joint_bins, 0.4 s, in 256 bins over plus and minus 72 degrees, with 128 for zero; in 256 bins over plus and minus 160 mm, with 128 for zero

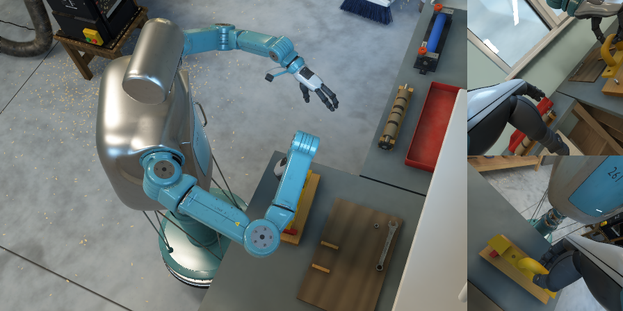R joints 76 39 -69 107 93 -101 -86, 420 -180 149, 30 -17 -94, -83 43 -34, 17, tips 16 29 125, 22 60 126, 5 62 125. L joints 49 40 -43 110 57 -50 1, 543 97 171, 25 -28 -93, -62 69 -38, 96, tips 15 12 123, 21 -106 124, 4 -106 125. Torso joints 288. Base. Camera 389 -871 1473, -10 53 -84, 98 -8 -16

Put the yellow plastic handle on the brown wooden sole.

126 127 127 127 125 129 125 5 128 128 128 128 128 128 128 128 128 128 128 128 128 128 128 128 255 128 128 128 128 128 128 128 128 128 128 128 128 128
